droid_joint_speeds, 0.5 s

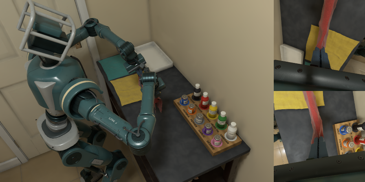R joints 61 80 -55 129 -94 73 -31, 399 -271 974, 33 26 -91, 93 -23 27, 2. L joints 99 2 -94 91 -98 85 -13, 442 -86 975, 28 -2 -96, -93 22 -28, 2. Torso joints 369. Base. Camera -149 -1012 1897, 37 62 -69, 80 -59 -11

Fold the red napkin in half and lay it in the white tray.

[0.17, -0.57, -0.17, -0.10, -0.47, 0.10, 0.35, 1.00, 0.03, 0.40, -0.09, 0.21, -0.22, -0.13, -0.14, 1.00, 0.000, 0.000, 0.000, 0.000]
